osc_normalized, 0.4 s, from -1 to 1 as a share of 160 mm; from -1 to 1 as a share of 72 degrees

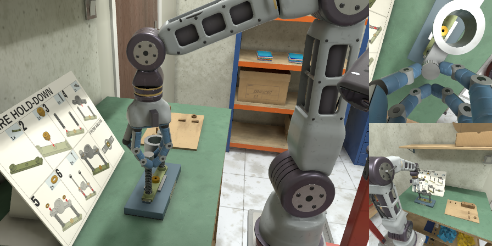R 673 73 146, -1 -1 -100, -86 -51 1, 21, tips 17 -18 145, 18 19 147, -18 6 146, -18 -4 146. Base. Camera 491 690 533, 15 -90 -42, -98 -18 3

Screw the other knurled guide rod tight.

[0.000, 0.000, 0.000, 0.000, 0.000, 0.000, 0.54, 0.000, -0.071, 0.012, 0.000, 0.083, 0.011, 0.000, 0.091, 0.021, 0.000, -0.091, 0.022, 0.000, 0.000, 0.000]
